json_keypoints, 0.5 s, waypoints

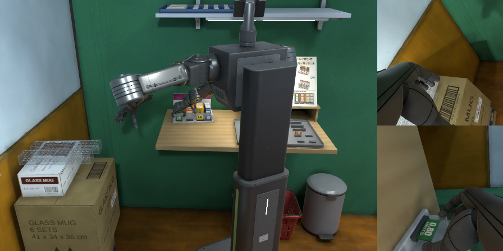R 645 56 47, 51 -22 -83, 36 93 -3, 30, tips 13 11 105, 12 69 105, 5 37 55, -8 35 50, -18 34 45. L 342 431 181, 0 0 -100, -90 -43 0, 81, tips 13 10 103, 18 -89 104, 3 -90 105, -11 -90 102, -24 -88 86. Base. Camera -1091 770 802, 84 -38 -40, -41 -91 0
{"right": {"points": [583.4, 82.4, 146.4, 635.8, 32.7, 47.4, 653.7, 79.5, 46.0], "thumb": [13.2, 10.7, 104.5], "index": [12.2, 69.5, 105.0], "middle": [5.4, 37.4, 55.4], "ring": [-8.3, 35.2, 49.8], "little": [-18.1, 33.8, 44.8]}, "left": {"points": [342.4, 431.0, 300.8, 296.7, 409.2, 180.9, 387.7, 452.1, 180.7], "thumb": [12.6, 10.3, 103.3], "index": [17.7, -89.0, 104.3], "middle": [3.3, -89.5, 105.2], "ring": [-10.5, -90.1, 102.1], "little": [-23.6, -87.9, 85.7]}, "base": [0.0, 0.0, 0.000]}

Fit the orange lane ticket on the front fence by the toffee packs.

{"right": {"points": [428.8, -12.7, 170.4, 480.0, -62.0, 70.8, 498.3, -17.3, 69.8], "thumb": [12.2, 11.8, 104.5], "index": [12.5, 66.7, 105.0], "middle": [5.4, 36.7, 61.9], "ring": [-8.3, 35.1, 53.5], "little": [-17.3, 32.0, 49.1]}, "left": {"points": [342.1, 430.3, 301.1, 296.5, 408.6, 181.2, 387.5, 451.5, 181.0]}, "base": [-0.1, -0.1, 0.000]}
